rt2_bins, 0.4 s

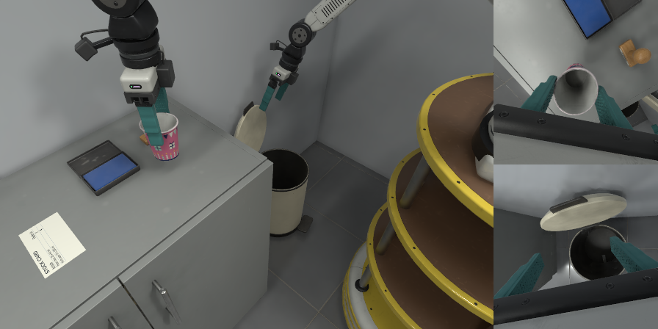R 770 12 660, 23 25 -94, 20 -96 -21, 110. L 619 534 936, 4 -1 -100, 68 -74 3, 62. Camera 148 764 1328, 50 -49 -71, -72 -69 -2

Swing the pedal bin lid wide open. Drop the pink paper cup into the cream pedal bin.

0 100 69 157 94 157 131 0 153 58 135 126 120 131 113
